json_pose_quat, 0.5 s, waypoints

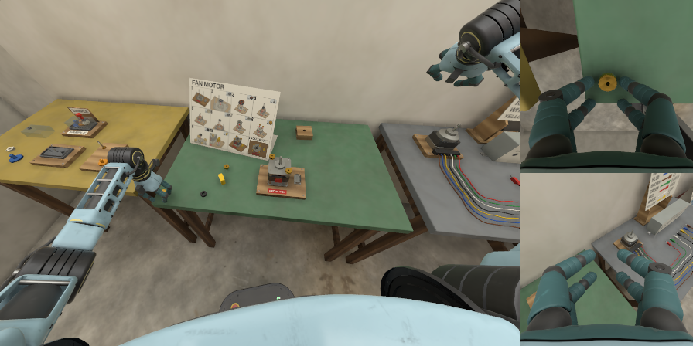R 523 -609 1240, 47 -67 -57, -82 -58 0, 28, tips 18 -22 131, 19 22 131, -19 22 131, -19 -23 131. L 540 318 839, -1 0 -100, -28 -96 0, 32, tips 19 24 131, 19 -24 131, -19 -24 131, -19 25 131. Base. Camera 127 -14 1444, 60 -10 -79, -17 -99 0
{"right": {"position": [0.523, -0.609, 1.240], "rotation": [0.213, 0.787, -0.408, 0.411], "gripper": 0.028, "thumb": [0.018, -0.022, 0.131], "index": [0.019, 0.022, 0.131], "middle": [-0.019, 0.022, 0.131], "ring": [-0.019, -0.023, 0.131]}, "left": {"position": [0.540, 0.318, 0.839], "rotation": [0.000, 0.990, -0.141, -0.004], "gripper": 0.032, "thumb": [0.019, 0.024, 0.131], "index": [0.019, -0.024, 0.131], "middle": [-0.019, -0.024, 0.131], "ring": [-0.019, 0.025, 0.131]}, "base": [0.000, 0.000, 0.000]}

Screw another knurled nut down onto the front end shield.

{"right": {"position": [0.523, -0.610, 1.239], "middle": [-0.019, 0.023, 0.131], "ring": [-0.019, -0.022, 0.131]}, "left": {"position": [0.540, 0.318, 0.838], "rotation": [0.000, 0.990, -0.142, -0.002], "gripper": 0.022, "thumb": [0.019, 0.019, 0.131], "index": [0.019, -0.019, 0.131], "middle": [-0.019, -0.019, 0.131], "ring": [-0.019, 0.020, 0.131]}}
